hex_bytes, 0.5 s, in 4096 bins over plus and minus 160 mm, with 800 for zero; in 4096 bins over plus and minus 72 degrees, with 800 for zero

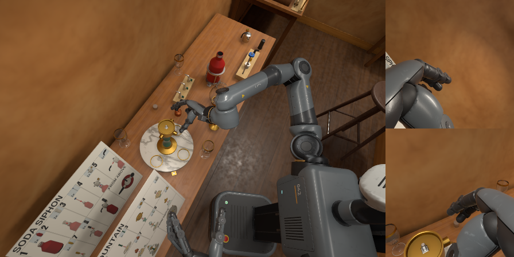R 18 727 396, -61 77 -19, -29 0 96, 87, tips 17 -5 124, 28 98 125, 6 98 124, -13 40 66. L 64 516 24, -10 -7 99, 99 2 10, 96, tips 17 13 122, 29 -106 123, 6 -107 125, -18 -107 121. Base. Camera 1012, 9 90 44, 99 -10 0

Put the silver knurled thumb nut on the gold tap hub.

7FD7FF7F9800800800185800800800800800800800800800800800800800800800800800800000800800800800800800800800800800800800800800800
